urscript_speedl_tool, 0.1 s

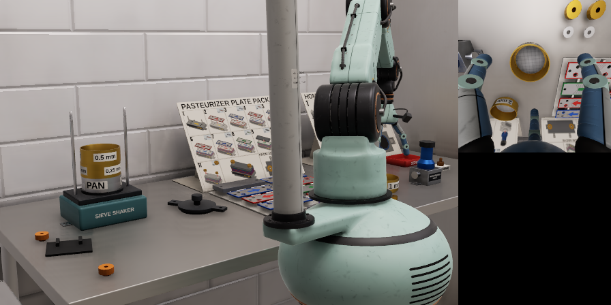R 460 337 1679, -1 100 -1, -100 -1 -10, 142, tips 0 -82 146, 72 41 147, -71 41 147. Base. Camera 460, 0 20 98, 100 0 0

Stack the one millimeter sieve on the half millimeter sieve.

speedl(in_tool([-0.002, -0.011, 0.003, 0.00, 0.00, 0.00]), a=5)
rq_move(0)
set_thumb([0.000, 0.000, 0.000])
set_index([0.000, 0.000, 0.000])
set_middle([0.000, 0.000, 0.000])
set_base([0.000, 0.000, 0.00])
